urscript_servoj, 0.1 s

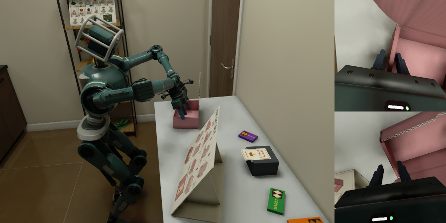R joints 115 32 -114 108 -91 71 -91, 482 -121 93, 29 -5 -96, 24 97 2, 39. L joints 103 31 -113 105 -111 63 -105, 526 102 41, 45 -4 -89, -12 -99 -2, 31. Torso joints 350. Base. Camera 437 -1374 826, -3 87 -49, 100 1 -5
servoj([1.9994, 0.5509, -1.9977, 1.8885, -1.5861, 1.2459, -1.5862]) # right
rq_move(165) # right
servoj([1.7942, 0.5425, -1.9672, 1.8361, -1.9307, 1.1014, -1.8393]) # left
rq_move(183) # left
set_torso([0.350])
set_base([0.000, 0.000, 0.0000])

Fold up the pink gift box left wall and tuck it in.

servoj([2.0518, 0.6583, -1.9577, 1.8536, -1.4500, 1.3204, -1.5485]) # right
rq_move(151) # right
servoj([1.8823, 0.5498, -1.8837, 1.7755, -1.6241, 1.2393, -2.0069]) # left
rq_move(174) # left
set_base([0.000, 0.000, -0.0002])
